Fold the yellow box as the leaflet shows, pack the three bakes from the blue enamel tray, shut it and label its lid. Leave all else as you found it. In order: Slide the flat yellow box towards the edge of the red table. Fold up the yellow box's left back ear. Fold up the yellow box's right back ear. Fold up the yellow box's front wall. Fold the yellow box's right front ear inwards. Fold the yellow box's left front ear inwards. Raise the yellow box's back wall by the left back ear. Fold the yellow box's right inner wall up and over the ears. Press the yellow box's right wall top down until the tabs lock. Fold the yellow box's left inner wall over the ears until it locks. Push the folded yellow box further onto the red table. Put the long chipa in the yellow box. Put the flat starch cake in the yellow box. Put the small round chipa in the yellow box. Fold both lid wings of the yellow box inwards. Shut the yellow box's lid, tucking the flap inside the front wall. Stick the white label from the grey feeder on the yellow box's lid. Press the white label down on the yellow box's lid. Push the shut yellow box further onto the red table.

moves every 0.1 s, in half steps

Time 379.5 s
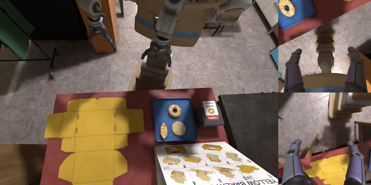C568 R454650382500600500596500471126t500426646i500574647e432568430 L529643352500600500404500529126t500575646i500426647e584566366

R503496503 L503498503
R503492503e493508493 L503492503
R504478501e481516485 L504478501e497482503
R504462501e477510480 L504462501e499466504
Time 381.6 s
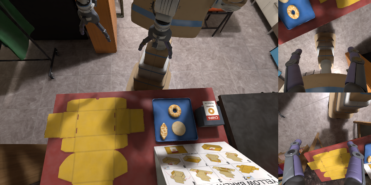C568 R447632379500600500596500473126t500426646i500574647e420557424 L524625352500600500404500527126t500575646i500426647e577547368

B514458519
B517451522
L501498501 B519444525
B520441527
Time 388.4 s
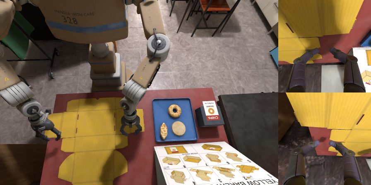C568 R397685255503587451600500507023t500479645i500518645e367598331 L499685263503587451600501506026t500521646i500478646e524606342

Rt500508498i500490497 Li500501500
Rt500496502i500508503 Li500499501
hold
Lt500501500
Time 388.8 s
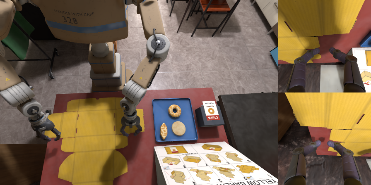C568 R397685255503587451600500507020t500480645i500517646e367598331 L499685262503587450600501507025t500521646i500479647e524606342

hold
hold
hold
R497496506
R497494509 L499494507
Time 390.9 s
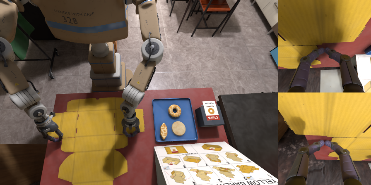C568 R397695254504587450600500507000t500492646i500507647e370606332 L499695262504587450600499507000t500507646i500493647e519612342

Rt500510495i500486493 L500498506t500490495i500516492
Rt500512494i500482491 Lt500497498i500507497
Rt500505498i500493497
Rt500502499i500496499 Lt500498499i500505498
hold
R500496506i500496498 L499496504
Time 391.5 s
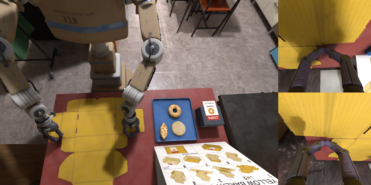C568 R397695254504587450600500507000t500493646i500506646e370606332 L499695262504587450600499507000t500507646i500494647e520612342

R507496510i500496498 L493496507
R513496513 L485498510i500504498
R514496517 L482498516
R513496521t500502499 L483496520
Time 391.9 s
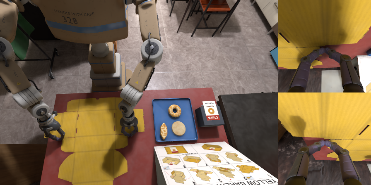C568 R399695256504587450600500507000t500493646i500506646e370606332 L496695263504587450600500507000t500507646i500494647e519612342

R505498535 L490496535t500498498
R498498551 L495496554
R492498559 L493498564e545494511
R493498561t500511495i500485493 L495498565500502500500
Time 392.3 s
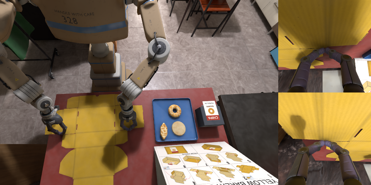C568 R400695265504586450600500507000t500493646i500506646e363603331 L494695272504586450600500507000t500508645i500495646e527612344

R495498559500502500500t500519490i500474484 L495498562
R495498559t500524485i500467476 L495498562
R495498557i500467477 L493498561
R495498557t500523486 L495498562
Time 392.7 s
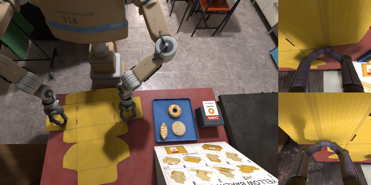C568 R399695275503586450600500506000t500495645i500505645e356602332 L494695284504586450600499507000t500508645i500495646e534612347

R495498557i500467477 L495498562
R495498557 L495498559501502501500
R493498555501502501500t500520488i500470480e490498501 L493498561
R495498557t500513493i500479488e494496500 L495498559501502499500t500493498i500509496
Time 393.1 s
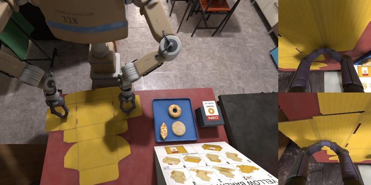C568 R398695287503586450600500506000t500495645i500505645e352601333 L492695296503586450600500506000t500508645i500495646e539614349

R495498557t500506496i500488494e494498500 L496498550t500484492i500523487
R495498554t500500499i500498499 L496500538t500476486i500534476
R496498544t500499499i500500499 L496498530t500476486
R497498531 L499496524
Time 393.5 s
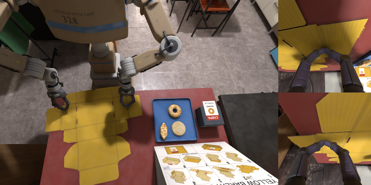C568 R397695299503586450600500506000t500492645i500506646e350601333 L491695306503587450600499505000t500506645i500496646e539615350

R499498524t500504498i500493497 L501486510
R497496520500502500500t500514494i500481490 L507476499i500534477
R496488510t500499502i500500502 L511460494e508468494
R493476499t500499502 L511452497e508456491
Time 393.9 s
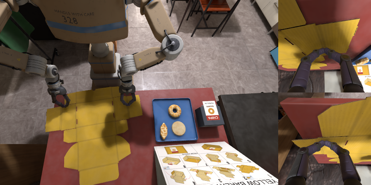C568 R396695303503586450600500505000t500493645i500506645e350601333 L493691307503587450600499505000t500505645i500496646e541612349

R491466494t500501501i500500501 L508464500i500534476e503466494
R489462497t500509496i500487493
R492468500t500518489i500473483 Lt500480488i500531479
R494478500t500520488i500470481 Lt500486493i500522487
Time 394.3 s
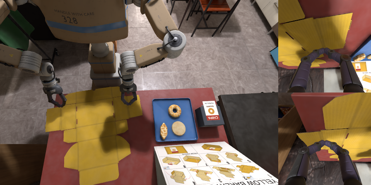C568 R394688302503586450600500505000t500494645i500505646e347597333 L494687306503587450600499505000t500505645i500495646e541607349

R497486500t500512493i500480489 Lt500493496i500513493
Rt500505497i500490495 Lt500500499i500503498
Rt500499500i500498499 Lt500501499i500501499
Rt500499499i500499499
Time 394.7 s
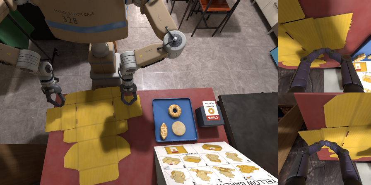C568 R394687301502587450600500505000t500493645i500505646e347595334 L494687306503587450600499505000t500508645i500495646e541607349

R500498503t500500499
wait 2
Lt500502501i500498501
R501498501 L499496501
Lt500501501i500499501
Ri500497500
Rt500502500i500497499 L499498501t500498500i500501500
Li500502500
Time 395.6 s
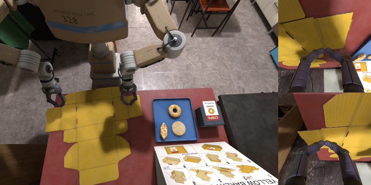C568 R394687301502587450600500505000t500492645i500506646e347596333 L494687306503587450600499505000t500509646i500493647e541607349

Rt500500501i500501501 Lt500497498i500507497
Lt500488494i500521489 B496500500
Rt500501501i500500501 Lt500480488i500532479 B485502500
Rt500498500i500500499 Lt500485492i500524485 B475504500
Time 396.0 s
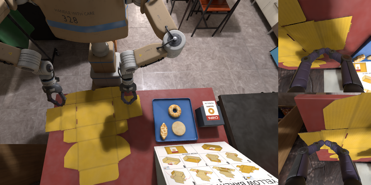C568 R394687304503587450600500505000t500492646i500507647e347596336 L494687309503587451600499505000t500507644i500497645e541607351

Rt500508495i500486492 Lt500492496i500513492 B472505500
Rt500518489i500473483 Lt500500499i500503498 B481504500
Rt500523486i500467477 Lt500502500i500500499
Rt500516492i500476486
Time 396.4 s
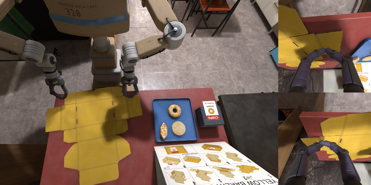C568 R395687312502586450600500505000t500493644i500504645e348596344 L495687317503587450600499505000t500510644i500495645e542607359

Rt500509495i500485492
R499496504t500502499i500495498
Rt500498500i500500501 Lt500490495i500515492
Ri500501500 Lt500481490i500527483
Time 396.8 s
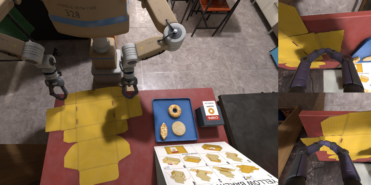C568 R395687312502586450600500505000t500491645i500505646e348596344 L495687317503587450600499505000t500508644i500497644e542607359

Lt500482489i500527482
Ri500499499 Lt500489494i500517490
Rt500510495i500485492 Lt500496498i500508496
Rt500519489i500473482 Lt500503501i500498501
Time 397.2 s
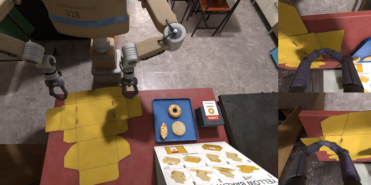C568 R395687311502587450600500505000t500492644i500504644e348596344 L495687316503587450600499505000t500509644i500497644e542607359

R500496500 L500496500t500503501
R500498489t500511494i500483490 L500496492500498500500
R501498476500498500500t500504498i500493497 L501498482t500496498i500506497
R501498462500496500500t500497501i500503502 L501498470500496500500t500486493i500520488
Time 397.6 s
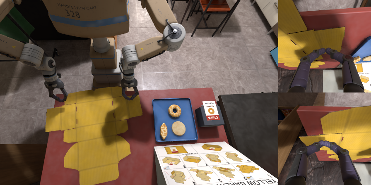C568 R395687307503587450600500506000t500492643i500504644e348596344 L495687313504587451600499506000t500510644i500496645e542607359

R501498448500494500500i500503501 L503498458500494500500t500478487i500530478
R501498434500494500500t500498500 L502498446499494501500t500483490i500524483
R502498421499492499500t500504498i500494497 L502498438499492501500t500490495i500515491
R504498417499492499500t500514493i500480488e517502494 L504498436499492501500t500497498i500506497
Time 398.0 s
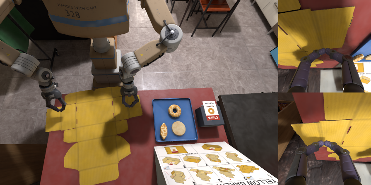C568 R396687294505587451600500510000t500490644i500505645e348597344 L496687303506587451599500511000t500508643i500498643e539607357

R504496417499492499500t500522488i500470479e530502493 L502498435497492500500t500504501i500496502
R502496415499492499500t500517490i500476483 L505498432499492499500t500504501i500496502
R502498418500492500500t500509495i500485491 L505500438499492499500t500503501
R504500419500492500500t500502498i500494497 L502504449499494501500t500496498i500506497
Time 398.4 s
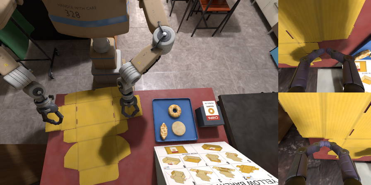C568 R396688274508587452599500516000t500492643i500503643e356598342 L497688287509587451598500517002t500512644i500494645e531607354

R504502428497494500500t500496501i500504502 L503508466499496501500t500485493i500521487
R501508450497496500500t500496501 L501516484t500477488i500531478
R503518475 L500522497t500483491i500524484
R501524493t500505498i500493497 L499522504t500490495i500516491
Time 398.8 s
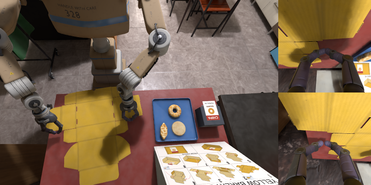C568 R397691264509587452598500519001t500489643i500507645e366604342 L497692283509587451598500519000t500508642i500497643e527609353

R501526501t500515493i500479488 L500518506t500497499i500506497
R497522506t500523488i500469478 L499514504t500504502i500497502
R499514507t500517491i500475484 L500510506i500497502
Rt500510495i500484491 Lt500503501
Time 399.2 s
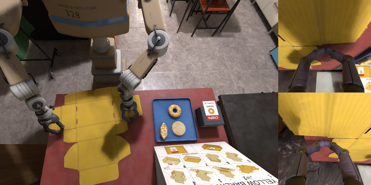C568 R397696264509587451598500519000t500493642i500503644e368608342 L497696283509587451598500519000t500511644i500495645e526612354

Rt500503499i500493497 L500498503t500496498i500507497
Rt500496502i500503502 Lt500485493i500521488
R499496504t500496501 Lt500477487i500531478
Lt500482491i500524484
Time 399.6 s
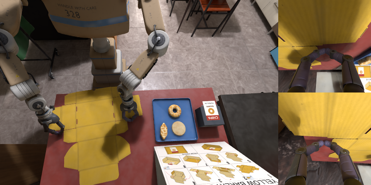C568 R397696264509587451598500519000t500489644i500506645e368608342 L497696283509587451598500519000t500508643i500498644e526612354

Rt500505498i500493497 Lt500490495i500516491
Rt500515493i500479487 Lt500497498i500507496
Rt500523488i500469478 Lt500504501i500497501
R499496507t500518491i500475483 L501496504
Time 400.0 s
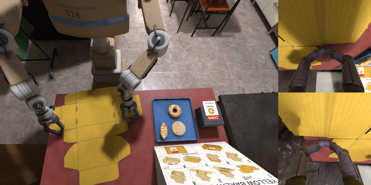C568 R397696264509587451598500519000t500493643i500503644e368608342 L497696283509587451598500519000t500511644i500496644e526612354

Rt500511495i500484491 Li500497501
R499494507t500503498i500493496 L501496504t500495498i500506497
Rt500497501i500503501 Lt500485493i500520488
Rt500496501 Lt500477488i500531479
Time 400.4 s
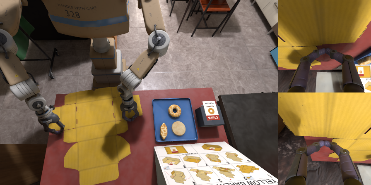C568 R397696264509587451598500519000t500491643i500505645e367608342 L497696284509587451598500519000t500508643i500497643e526612354

Ri500502501 Lt500482491i500525484
Rt500504498i500492497 Lt500490495i500516491
Rt500515492i500479487 Lt500497498i500507497
Rt500522488i500470479 Lt500504501i500497502
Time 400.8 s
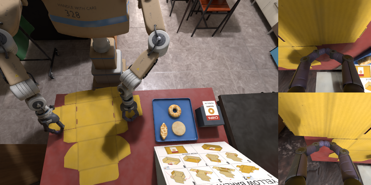C568 R397696264509587451598500519000t500492643i500503643e367608342 L497696284509587451598500519000t500509643i500497644e526612354

Rt500516491i500477485
Rt500509495i500486492 Li500497501
Rt500502499i500495498 Lt500496499i500505498
Rt500496501i500504502 Lt500486494i500519489
Rt500496501i500504502 Lt500478488i500531479
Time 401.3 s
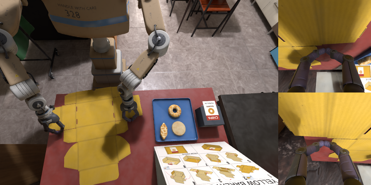C568 R397696264509587451598500519000t500491643i500504644e367608342 L497696284509587451598500519000t500509643i500497644e526612354

Lt500482490i500526482
Rt500504499i500495498 Lt500489494i500517490
Rt500515494i500480489 Lt500496498i500508496
Rt500523488i500469478 Lt500503501i500498501
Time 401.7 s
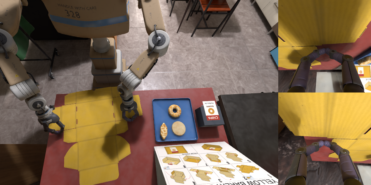C568 R397696264509587451598500519000t500491643i500504644e367608342 L497696284509587451598500519000t500508643i500497644e526612354

Rt500518491i500474483 Lt500503501i500497501
Rt500511495i500483490 Li500497501
Rt500504498i500492496 Lt500497499i500504498
Rt500497501i500502501 Lt500487493i500519489
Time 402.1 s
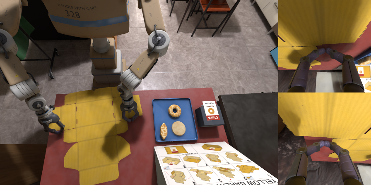C568 R397696264509587451598500519000t500492643i500504644e367608342 L497696284509587451598500519000t500510644i500496644e526612354

Rt500496501i500503501 Lt500478488i500530479
Lt500482490i500525483
Rt500500499i500498499 Lt500489495i500516491
Rt500512495i500483491 Lt500497498i500507497
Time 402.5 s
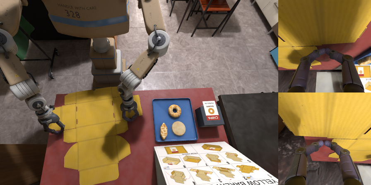C568 R397696264509587451598500519000t500490643i500505644e367608342 L497696284509587451598500519000t500508643i500497643e526612354

Rt500521489i500471481 Lt500503501i500497502
Ri500474482 Lt500504501i500496502
R499498504t500511494i500482490 L500500503
R499500504t500504498i500491496 L500502503t500497499i500503498
